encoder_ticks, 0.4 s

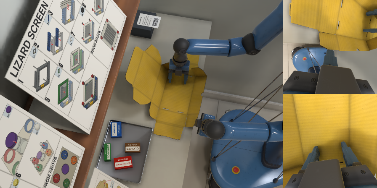R joints -16 16 82 13 -96 -78, 512 -42 897, -2 23 -97, 100 9 0, 64. L joints 15 -18 120 32 -93 -10, 371 172 930, 27 -48 -84, -6 -88 48, 0. Torso joints 777. Base. Camera 428 880 2506, 13 -44 -89, -97 -23 -3
1871,2232,2984,2200,957,1158,64,2219,1846,3415,2412,990,1935,0,777,0,0,2048

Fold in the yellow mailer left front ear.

1872,2231,2958,2205,981,1148,64,2288,1807,3363,2484,1102,1698,0,776,0,0,2048
